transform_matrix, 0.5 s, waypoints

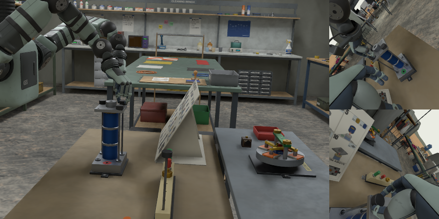R 468 -11 236, 0 0 -100, 79 -61 0, 11, tips 12 23 104, 12 56 105, 5 38 53, -8 36 47. L 412 173 251, 0 0 -100, -26 97 0, 52, tips 12 -7 105, 20 -71 105, 5 -71 105, -9 -34 55. Base. Camera 677 -1355 502, -4 98 -21, 100 5 4
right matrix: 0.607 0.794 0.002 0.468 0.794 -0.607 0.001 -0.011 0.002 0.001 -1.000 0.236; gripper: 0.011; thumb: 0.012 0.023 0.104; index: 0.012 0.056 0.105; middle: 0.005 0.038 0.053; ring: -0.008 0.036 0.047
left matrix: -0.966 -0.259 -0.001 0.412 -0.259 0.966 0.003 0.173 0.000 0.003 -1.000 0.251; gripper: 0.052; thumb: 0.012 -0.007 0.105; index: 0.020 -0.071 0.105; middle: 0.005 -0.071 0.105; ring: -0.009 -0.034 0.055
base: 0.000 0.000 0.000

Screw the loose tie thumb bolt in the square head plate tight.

right matrix: 0.420 0.908 0.001 0.468 0.908 -0.420 -0.001 -0.010 -0.001 0.001 -1.000 0.236; gripper: 0.012; index: 0.013 0.057 0.105; middle: 0.005 0.037 0.053
left matrix: -0.966 -0.257 0.001 0.412 -0.257 0.966 0.003 0.173 -0.002 0.002 -1.000 0.251; thumb: 0.013 -0.007 0.105; index: 0.020 -0.072 0.105; middle: 0.005 -0.072 0.105; ring: -0.009 -0.034 0.054
